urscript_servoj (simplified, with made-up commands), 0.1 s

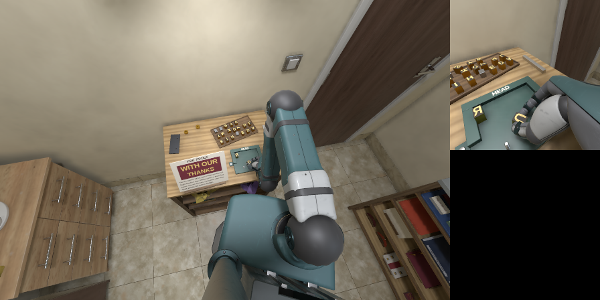R joints -18 79 128 -73 61, 408 151 34, 19 61 -76, 88 -45 -14, 4, tips 15 33 124, 16 60 125, 7 45 62. Torso joints 879. Base. Head 14 63. Camera 1 188 950, 44 11 -89, 24 -97 0
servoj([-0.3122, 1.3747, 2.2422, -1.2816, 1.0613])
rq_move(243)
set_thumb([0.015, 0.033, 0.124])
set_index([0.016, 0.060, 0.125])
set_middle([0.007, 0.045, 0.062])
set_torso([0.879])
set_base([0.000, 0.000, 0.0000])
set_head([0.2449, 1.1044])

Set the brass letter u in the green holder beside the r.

servoj([-0.3187, 1.3133, 2.2401, -1.1327, 0.9342])
rq_move(255)
set_thumb([0.016, 0.040, 0.121])
set_index([0.017, 0.051, 0.122])
set_head([0.2432, 1.1030])
